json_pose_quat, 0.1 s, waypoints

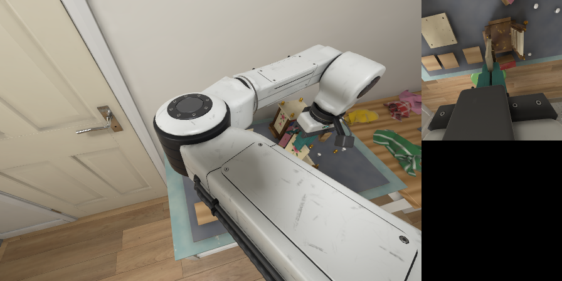R 727 -167 273, 1 0 -100, 0 -100 0, 7. Base. Camera 514 176 680, 58 -15 -80, -26 -97 0
{"arm": {"position": [0.727, -0.167, 0.273], "rotation": [0.002, 1.000, -0.001, 0.004], "gripper": 0.007}, "base": [0.000, 0.000, 0.000]}

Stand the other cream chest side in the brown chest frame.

{"arm": {"position": [0.727, -0.167, 0.253], "rotation": [0.001, 1.000, 0.001, 0.000], "gripper": 0.000}}
